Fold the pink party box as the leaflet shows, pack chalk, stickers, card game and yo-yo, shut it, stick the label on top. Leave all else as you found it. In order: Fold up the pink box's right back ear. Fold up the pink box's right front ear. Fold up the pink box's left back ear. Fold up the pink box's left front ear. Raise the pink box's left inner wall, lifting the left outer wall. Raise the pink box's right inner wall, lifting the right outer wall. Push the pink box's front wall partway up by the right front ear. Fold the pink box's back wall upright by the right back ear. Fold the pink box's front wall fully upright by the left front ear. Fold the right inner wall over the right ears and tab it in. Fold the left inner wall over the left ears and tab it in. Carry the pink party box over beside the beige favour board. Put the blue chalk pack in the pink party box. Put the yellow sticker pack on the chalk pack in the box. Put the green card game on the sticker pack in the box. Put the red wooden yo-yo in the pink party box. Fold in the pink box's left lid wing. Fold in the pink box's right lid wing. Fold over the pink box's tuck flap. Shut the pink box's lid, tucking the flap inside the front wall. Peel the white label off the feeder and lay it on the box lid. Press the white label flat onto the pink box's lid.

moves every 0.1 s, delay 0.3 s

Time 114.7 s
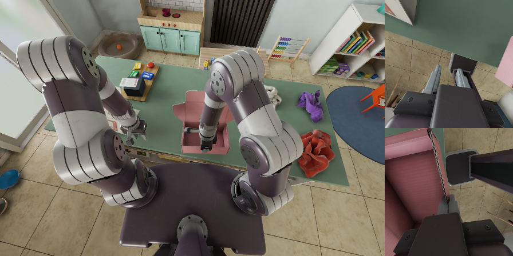C562 R516682314499599485496485401006e522556310 L437669326500600500600500495038e443546304 E503562

B489522492
B483533489
B477542486
B473549483
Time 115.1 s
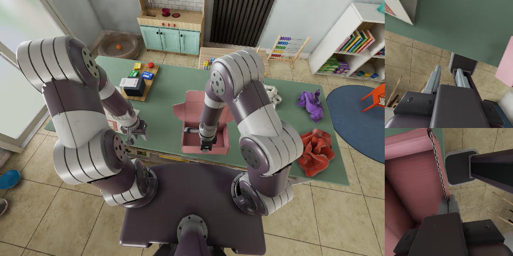C562 R515682313499599485496484401006e521556309 L436669325499600500600501495038e442546303 E503562

B472554481
B471556480
B471555480
B472552481
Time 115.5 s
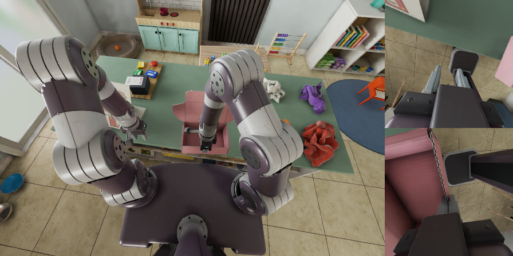C562 R515682313499599485496485401006e522556310 L436669325500600500600500495038e443546304 E503562

B475547484
B479539487
B484530490
B490519493
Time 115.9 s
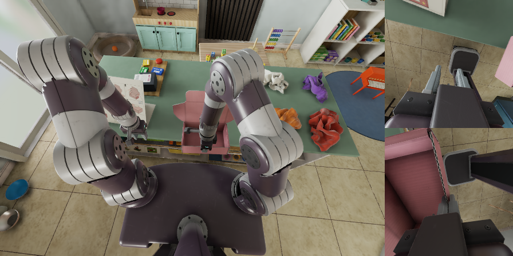C562 R516682314499599485496485401006e523556310 L437669326500600500600500495038e444546304 E503562

hold
B500504499
B500507500
B500514500
